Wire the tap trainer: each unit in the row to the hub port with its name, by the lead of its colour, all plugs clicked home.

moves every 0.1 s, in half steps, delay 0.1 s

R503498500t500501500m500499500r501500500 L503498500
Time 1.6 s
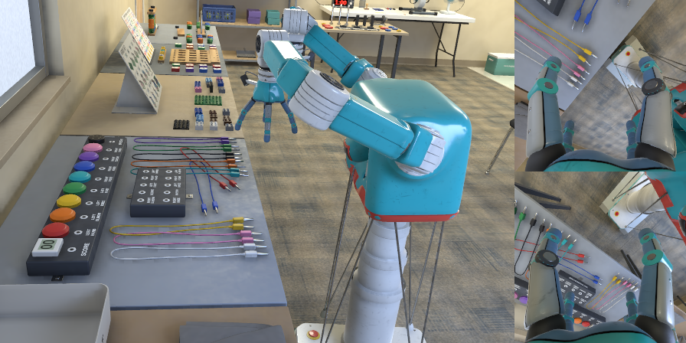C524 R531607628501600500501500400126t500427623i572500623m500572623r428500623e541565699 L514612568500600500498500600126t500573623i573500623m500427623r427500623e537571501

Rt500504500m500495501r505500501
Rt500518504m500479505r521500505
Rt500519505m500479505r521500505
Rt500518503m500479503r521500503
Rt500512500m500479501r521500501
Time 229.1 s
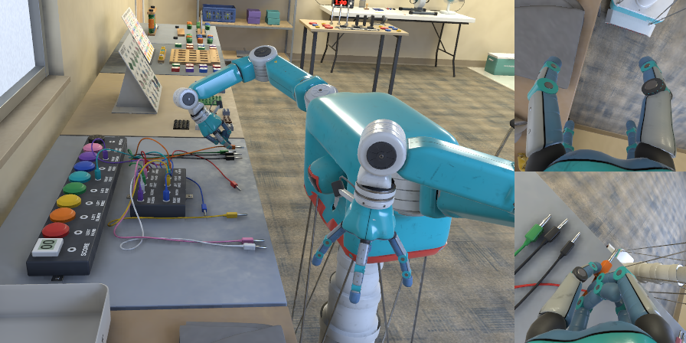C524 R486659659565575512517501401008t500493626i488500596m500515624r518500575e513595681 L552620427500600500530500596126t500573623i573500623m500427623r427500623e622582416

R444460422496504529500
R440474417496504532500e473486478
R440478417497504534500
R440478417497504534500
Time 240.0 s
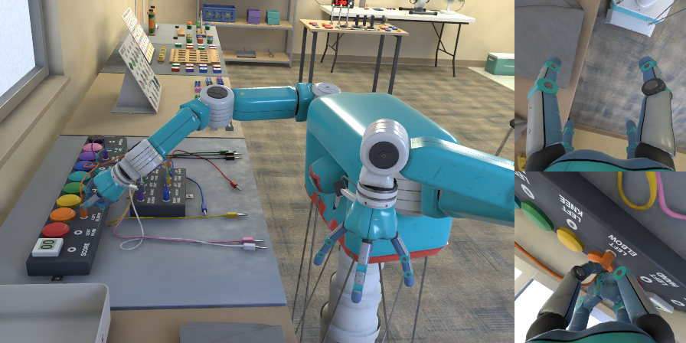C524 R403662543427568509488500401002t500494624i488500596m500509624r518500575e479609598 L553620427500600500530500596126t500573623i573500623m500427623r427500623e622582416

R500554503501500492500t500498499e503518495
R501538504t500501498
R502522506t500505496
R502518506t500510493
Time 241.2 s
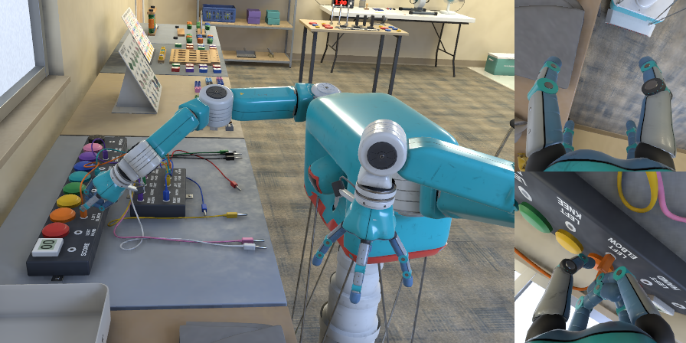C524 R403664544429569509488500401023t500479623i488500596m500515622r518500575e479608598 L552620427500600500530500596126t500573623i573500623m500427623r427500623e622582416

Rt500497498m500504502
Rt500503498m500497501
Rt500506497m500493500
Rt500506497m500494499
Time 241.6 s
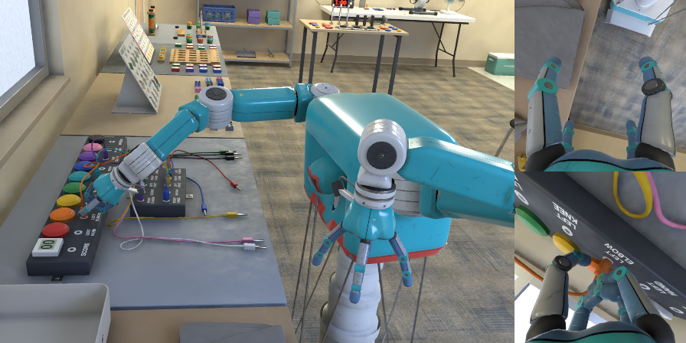C524 R403665544429570509488500401031t500475621i488500596m500520624r518500575e479609598 L552620427500600500530500596126t500573623i573500623m500427623r427500623e622582416

Rt500505497m500496499
Rt500504497
Rt500503497
R506492498
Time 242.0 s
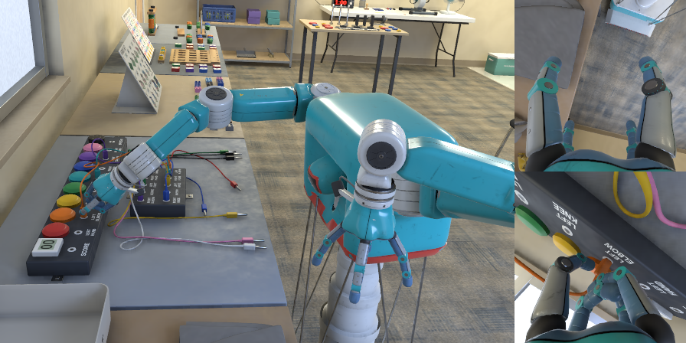C524 R403665544429570509488500401021t500481617i488500596m500516623r518500575e479609598 L552620427500600500530500595126t500573623i573500623m500427623r427500623e622582416

R528468490
R553440482t500501499
R561418479499500498500
R559410489499498493500e501436523
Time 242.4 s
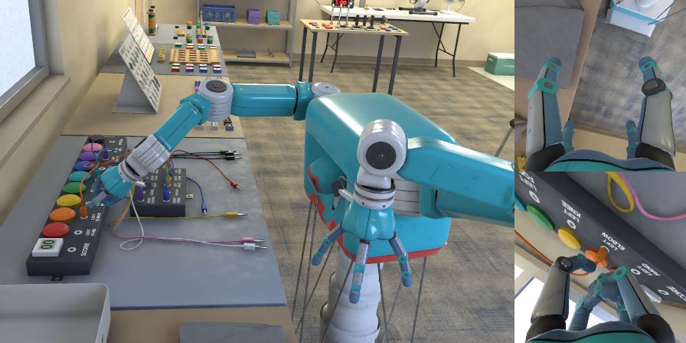C524 R410657541429570509488500401019t500483615i488500596m500516623r518500575e479604600 L552620427500600500530500596126t500573623i573500623m500427623r427500623e622582416

R557416515498496486500
R553430544498496479500
R548460575497494471500
R545490596496492464500
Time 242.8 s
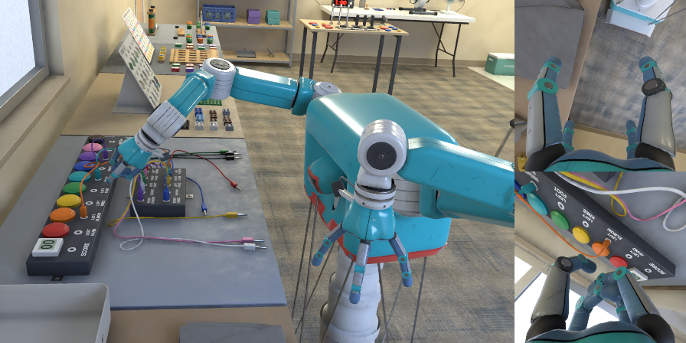C524 R422641547437578506490500400018t500484615i488500596m500515623r518500575e479592609 L552620427500600500530500595126t500573623i573500623m500427623r427500623e622582416

R542508606496492461500
R540510605497492463500e518496598
R540510605497492463500e524496593
R541510604499492462500
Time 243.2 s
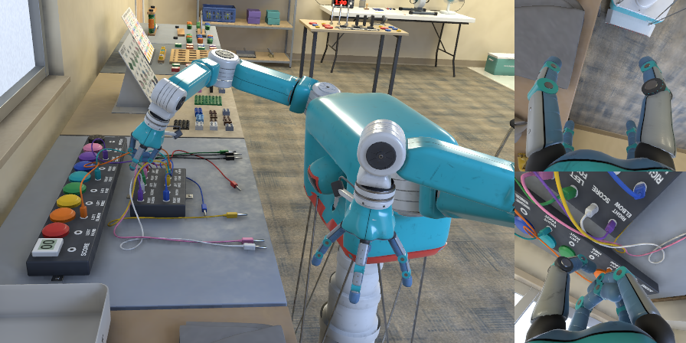C524 R431643569460592502496500400018t500484615i488500596m500515623r518500575e481590632 L552620427500600500530500595126t500573623i573500623m500427623r427500623e622582416

R541512604499492462500
R540512603499492462500t500499500
R540512605500492463500
R538510604500492463500
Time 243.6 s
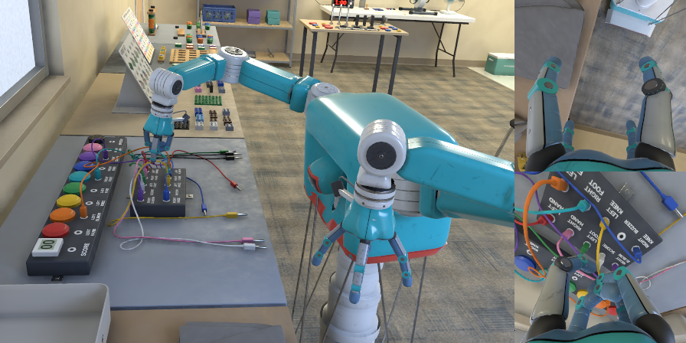C524 R440646591488599500502500400019t500483615i488500596m500515623r518500575e487591650 L552620427500600500530500595126t500573623i573500623m500427623r427500623e622582416

R540512603502492462500
R540512603502492462500e531502542
R540512603503492463500t500500501
R540512603503492463500
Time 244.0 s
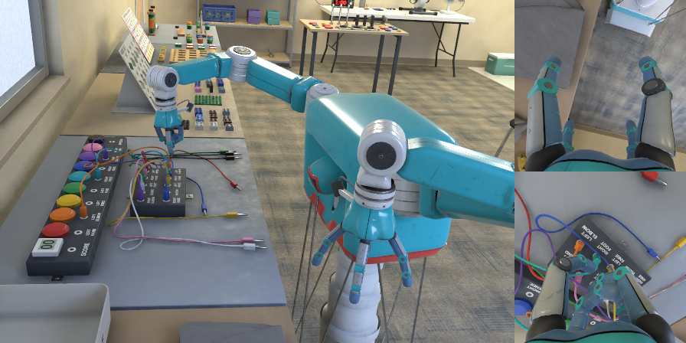C524 R448649614515599501508500400019t500483615i488500596m500515623r518500575e493592661 L552620427500600500530500596126t500573623i573500623m500427623r427500623e622582416

R541514601505490462500
R541514601505490462500
R540514603505492462500t500500501
R541514601506492464500
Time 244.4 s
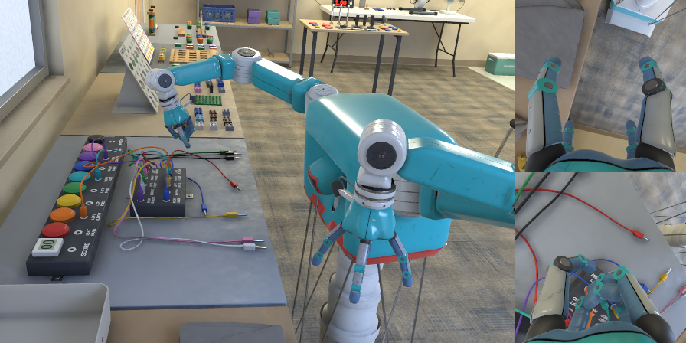C524 R457652636541591506515500401019t500483616i488500596m500515623r518500575e498595667 L552620427500600500530500596126t500573623i573500623m500427623r427500623e622582416

R541514601506492464500t500499501e508504509
R541518601507492465500e505492503
R542528596505494472500t500499501e504496505
R543544584505494478500
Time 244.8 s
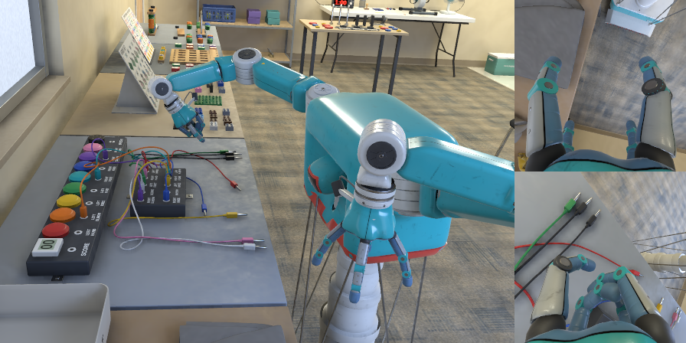C524 R466656658563577513520500402020t500482617i488500596m500515623r518500575e500595670 L552620427500600500530500595126t500573623i573500623m500427623r427500623e622582416

R535558560502496487500
R525562536503498495500t500499501
R514542514
R507518505t500499501
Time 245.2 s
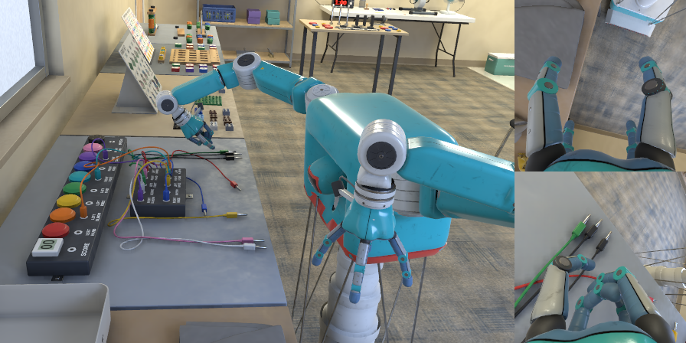C524 R472668670569570516522500402021t500481618i488500596m500515623r518500575e501600672 L552620427500600500530500596126t500573623i573500623m500427623r427500623e622582416

R501504502t500499501
hold
Rt500498502
hold
Rt500498502
Rt500498502
R506500500
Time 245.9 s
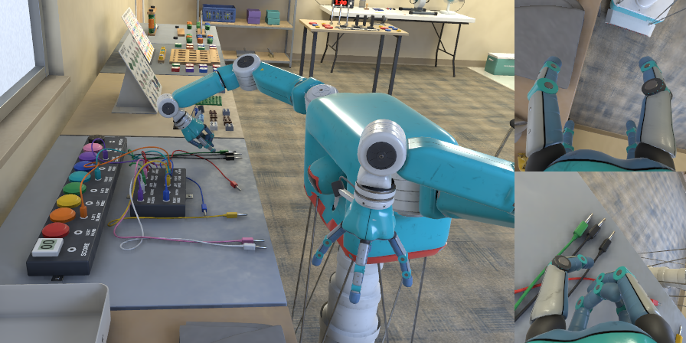C524 R472669670569571516522500403023t500479621i488500596m500515623r518500575e501601672 L552620427500600500530500596126t500573623i573500623m500427623r427500623e622582416

R528506505t500498501
R552514508
R563518512
R562520511499502498500
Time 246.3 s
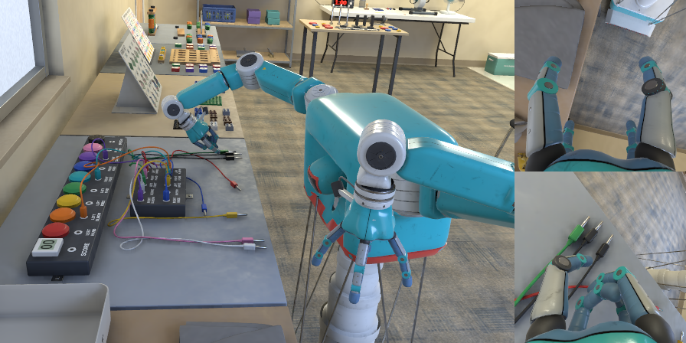C524 R478671671569571516522500403026t500476623i488500596m500515623r518500575e505600675 L552620427500600500530500595126t500573623i573500623m500427623r427500623e622582416

R538520507
R514520501
R502514493
R501508489
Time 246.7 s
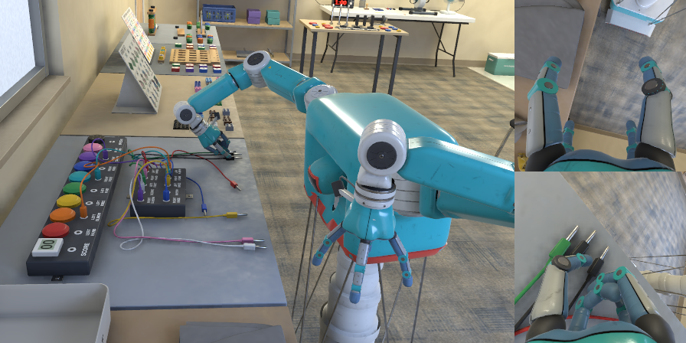C524 R486676673569570515521500402026t500476623i488500596m500515623r518500575e510600679 L552620427500600500530500595126t500573623i573500623m500427623r427500623e622582416

R502506493
R502508499
hold
R500500500
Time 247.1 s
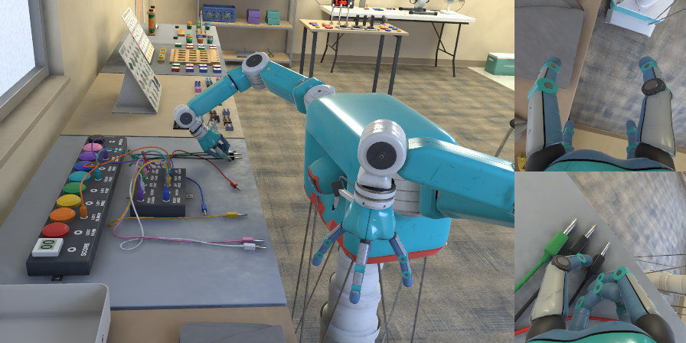C524 R487678671570570515521500402026t500476623i488500596m500515623r518500575e509601679 L552620427500600500530500595126t500573623i573500623m500427623r427500623e622582416

hold
hold
Rt500515501m500486495
Rm500484493
Rt500517498m500484492
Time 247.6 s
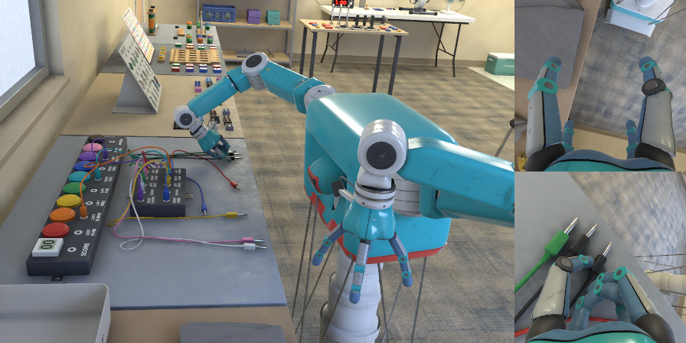C524 R486678671570570515521500402013t500483624i488500596m500510621r518500575e509601679 L552620427500600500530500596126t500573623i573500623m500427623r427500623e622582416

Rt500518494m500484490
Rt500528484m500483489
Rt500529483m500483488
Rt500528483
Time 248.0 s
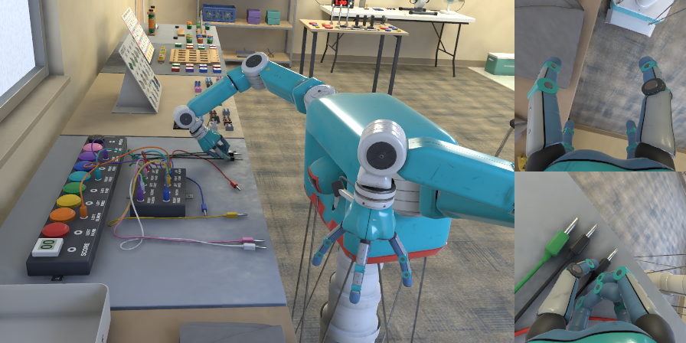C524 R486678671570570515521500402007t500489626i488500596m500509621r518500575e509601679 L552620427500600500530500596126t500573623i573500623m500427623r427500623e622582416

Rt500528482
Rt500525485
hold
hold
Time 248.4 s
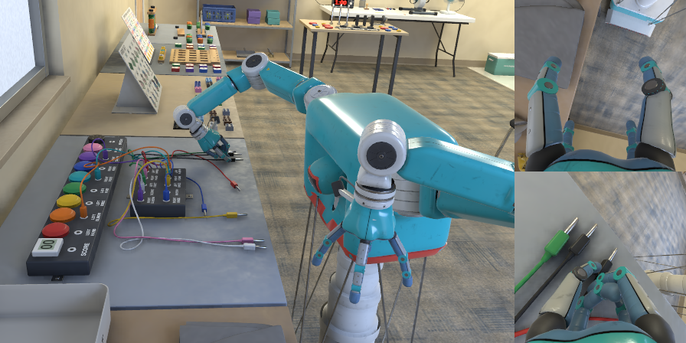C524 R486678671570570515521500402007t500493625i488500596m500514623r518500575e509601679 L552620427500600500530500596126t500573623i573500623m500427623r427500623e622582416

R500468497e507482502
R498436491500500503500e515466505
R491418474498500513500e526454509
R482418455495498522500e526460509
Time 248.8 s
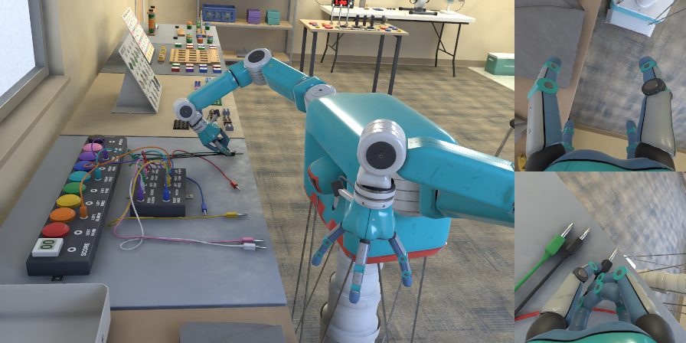C524 R486670670568572515521500402007t500494626i488500596m500515623r518500575e510597679 L552620427500600500530500596126t500573623i573500623m500427623r427500623e622582416

R478436443495498528500
R474456438494500534500
R473470437494500536500
R473474434494500536500
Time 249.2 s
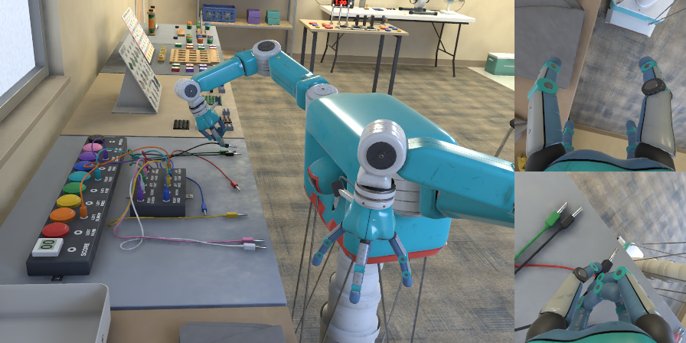C524 R480658657550586512522500403007t500494626i488500596m500515623r518500575e515590681 L552620427500600500530500596126t500573623i573500623m500427623r427500623e622582416

R473474434494500536500
R473474437494500536500
R473474437494500536500
R474474435496498535500
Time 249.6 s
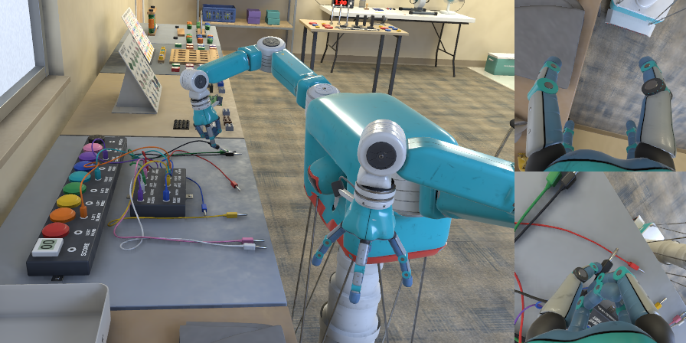C524 R474654643526596508522502403007t500494626i488500596m500515623r518500575e518587682 L552620427500600500530500595126t500573623i573500623m500427623r427500623e622582416

R474476435496498535500
R474476435495500538500
R474476435495500538500
R474476435497500537500
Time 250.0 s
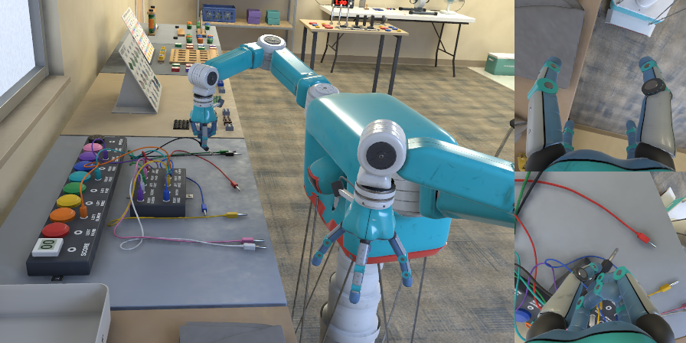C524 R468649629499600504522504403007t500494626i488500596m500515623r518500575e517586681 L552620427500600500530500595126t500573623i573500623m500427623r427500623e622582416

R474476435497500537500e481486484
R474476435497500537500e476490481
R474476435497502537500e471494478
R474478435496502535500
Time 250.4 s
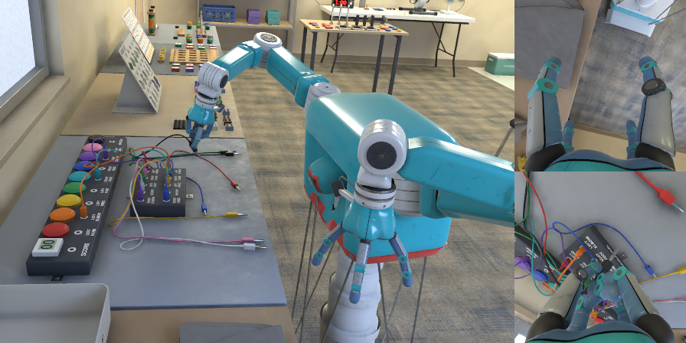C524 R462644615472596502520508402007t500494626i488500596m500515623r518500575e513584677 L552620427500600500530500596126t500573623i573500623m500427623r427500623e622582416

R473478434497500537500
R474478435497500537500
R474478435497502537500
R473482434497502537500
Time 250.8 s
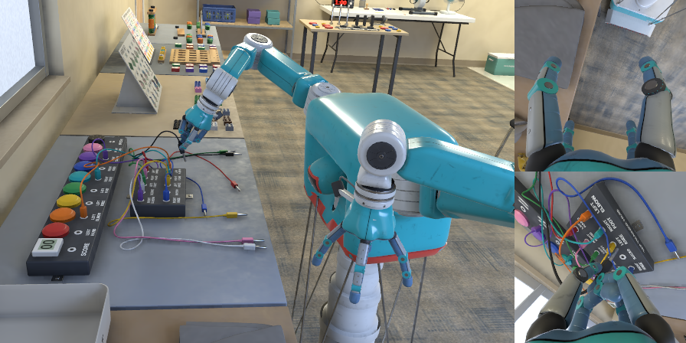C524 R456640601448585499517510402007t500494626i488500596m500515623r518500575e505584671 L552620427500600500530500596126t500573623i573500623m500427623r427500623e622582416

R471504432500502534500
R471532435501502528500
R482558457500502518500
R494570484499500508500
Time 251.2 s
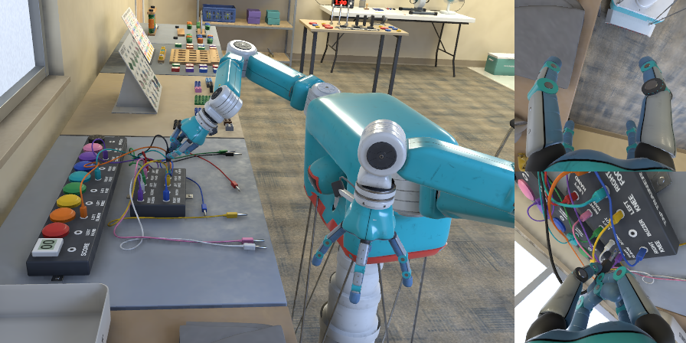C524 R450643586430572499514512402007t500494626i488500596m500515623r518500575e493588659 L552620427500600500530500596126t500573623i573500623m500427623r427500623e622582416

R505554503
R511530507
R510512505
R507504505
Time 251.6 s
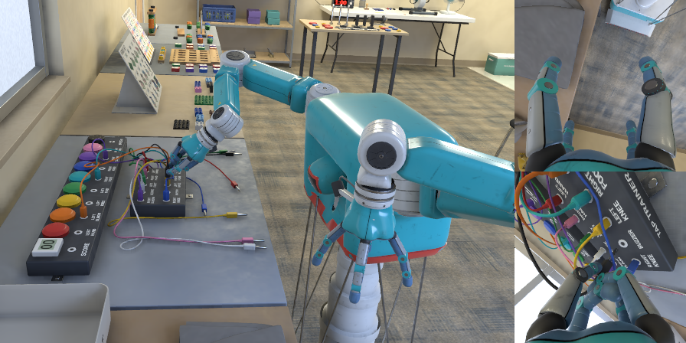C524 R451653586429570499513512402007t500494626i488500596m500515623r518500575e490595656 L552620427500600500530500596126t500573623i573500623m500427623r427500623e622582416

hold
R504500502
hold
hold
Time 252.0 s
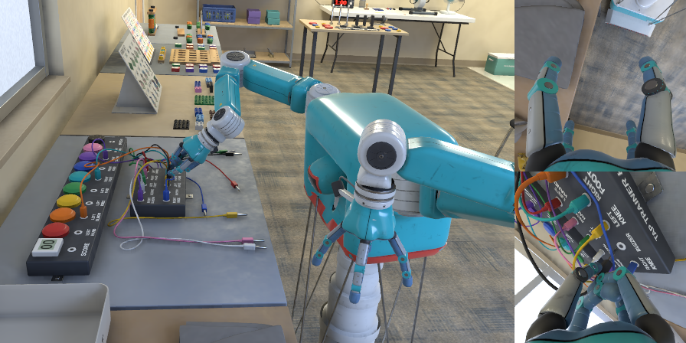C524 R451654587429570499513512402007t500494626i488500596m500515623r518500575e490596657 L552620427500600500530500596126t500573623i573500623m500427623r427500623e622582416

hold
R501506502490500503500
R503514503482500507500
R498514501487500506500
R495510497e498506501
